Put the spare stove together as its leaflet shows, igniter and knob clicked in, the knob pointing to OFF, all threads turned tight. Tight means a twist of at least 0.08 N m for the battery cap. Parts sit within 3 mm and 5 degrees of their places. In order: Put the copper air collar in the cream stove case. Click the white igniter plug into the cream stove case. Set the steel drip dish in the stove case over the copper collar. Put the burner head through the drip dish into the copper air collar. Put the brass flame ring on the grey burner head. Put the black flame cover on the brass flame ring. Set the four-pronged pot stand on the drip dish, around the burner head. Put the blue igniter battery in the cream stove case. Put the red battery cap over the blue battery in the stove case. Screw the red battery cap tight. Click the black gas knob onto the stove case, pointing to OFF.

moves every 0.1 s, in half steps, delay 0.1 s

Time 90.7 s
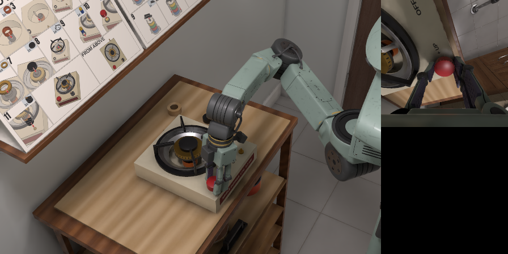C544 R496769474487599492556500417042e549729554

hold
hold
hold
hold
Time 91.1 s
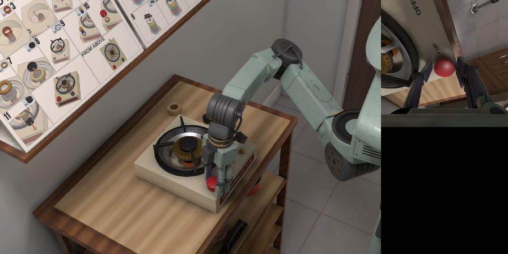C544 R496769474487599492556500417055e549729554

R500500500502500496500
R499500498508500490500
R498500497510500483500
R499498496510500483500
R499500498508500487500
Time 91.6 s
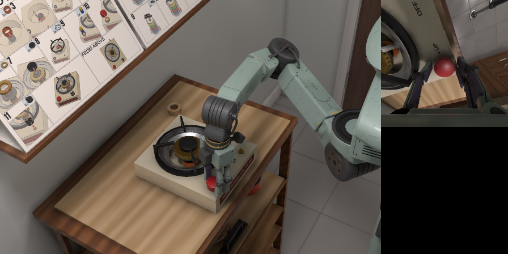C544 R496769473494600496556500417055e546726552

hold
R500500500
hold
R500500500500500500483
hold
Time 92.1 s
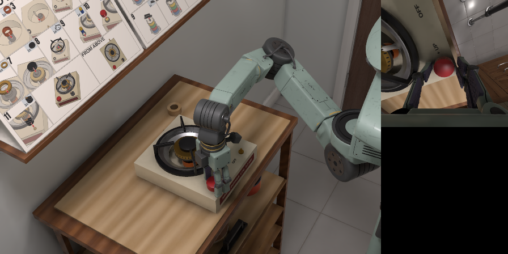C544 R496769473500600500556500417055e543724549

hold
hold
hold
hold
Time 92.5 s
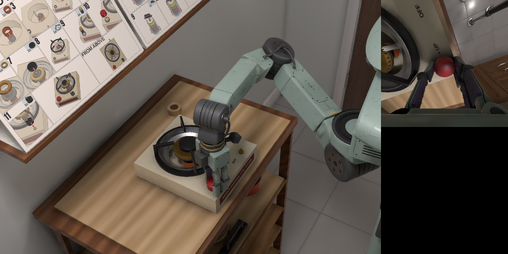C544 R496769474500600500556500417042e543724549

R502500499500514500500
R502500499500540500496
R502500499499570498500
R502500499499594498500e522454492
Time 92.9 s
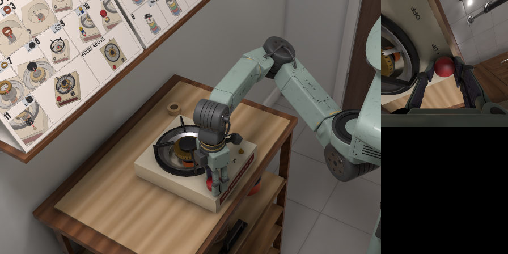C544 R496769474500600500546500411042e543723549

R502500499500608500500e513470494
R502500499500614500500e508484497
R502500499499614498500e499500498
R502500499499614498500e499500498
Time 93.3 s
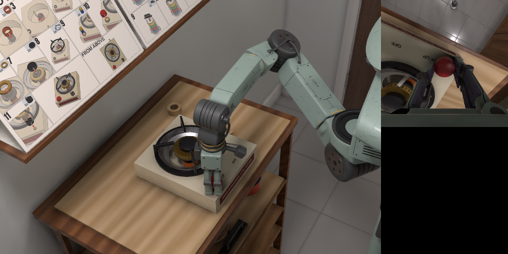C544 R496769474500600500465500406042e546717548

R501500497499612498500e500500500
R501500497500614500500e497506502
R502500499500614500500e501500502
R502500499500612500500e498504501
